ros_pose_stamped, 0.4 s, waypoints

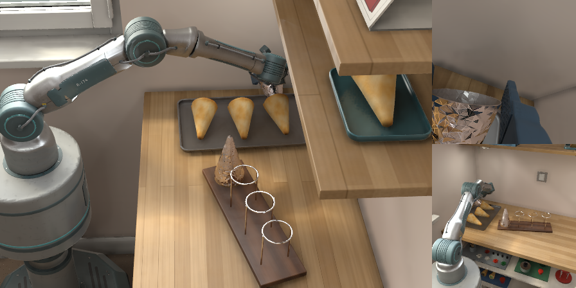R 853 82 107, 44 67 -60, 90 -30 32, 82. Base. Camera 149 -1480 1291, 22 72 -66, 96 -29 0
pose: {position: {x: 0.8530, y: 0.0818, z: 0.1071}, orientation: {x: -0.681, y: -0.578, z: -0.431, w: 0.127}}
gripper: {position: 0.0820}
base: {forward: 0.0000, left: 0.0000, turn_left: 0.000}

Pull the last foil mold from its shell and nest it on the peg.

pose: {position: {x: 0.8480, y: 0.0812, z: 0.2202}, orientation: {x: -0.622, y: -0.471, z: -0.563, w: 0.274}}
gripper: {position: 0.0806}
base: {forward: -0.0001, left: 0.0001, turn_left: 0.000}
